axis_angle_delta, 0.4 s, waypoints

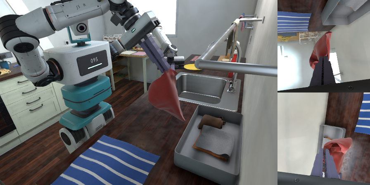R 602 -95 1278, 58 12 -81, -81 -1 -58, 5. L 568 39 1178, 40 -88 -27, 91 41 2, 2. Base. Camera 823 -566 1444, -52 73 -44, 83 55 -6

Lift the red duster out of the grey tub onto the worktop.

right position: -0.7 -1.4 -0.6; rotation: -0.51 -0.37 0.78 4.0; gripper: 0.7
left position: -1.0 1.2 3.7; rotation: 0.63 -0.23 0.74 13.3; gripper: 0.0
base: 0.0 0.0 0.0
